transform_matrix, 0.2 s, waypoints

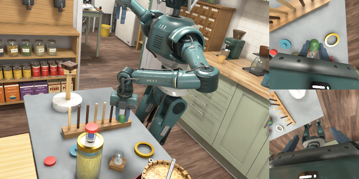R 316 -83 1292, 0 0 -100, 0 -100 0, 110. L 369 366 952, -5 -2 -100, -91 41 4, 33. Base. Camera 637 1122 1518, -33 -82 -46, -94 29 16
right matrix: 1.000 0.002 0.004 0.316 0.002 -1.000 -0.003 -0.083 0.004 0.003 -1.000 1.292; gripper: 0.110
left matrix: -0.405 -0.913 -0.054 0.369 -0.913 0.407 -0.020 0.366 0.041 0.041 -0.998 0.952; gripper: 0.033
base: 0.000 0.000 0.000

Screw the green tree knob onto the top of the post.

right matrix: 1.000 0.002 0.004 0.316 0.002 -1.000 -0.003 -0.084 0.004 0.003 -1.000 1.292
left matrix: -0.357 -0.933 -0.042 0.400 -0.933 0.358 -0.025 0.327 0.039 0.030 -0.999 0.971; gripper: 0.000
